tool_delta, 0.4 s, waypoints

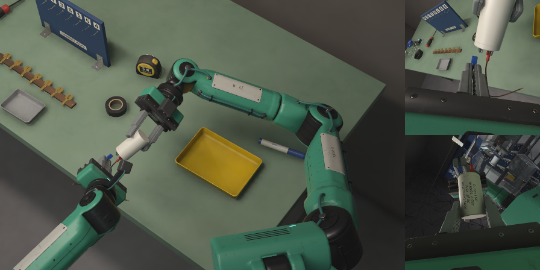R -139 1319 883, -49 6 -87, 65 69 -31, 39. L -220 1354 841, -7 47 88, 66 68 -32, 4. Camera 2427, 1 83 56, 100 -1 0

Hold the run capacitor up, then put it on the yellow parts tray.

R500501500500500500490 L500500500500500500497
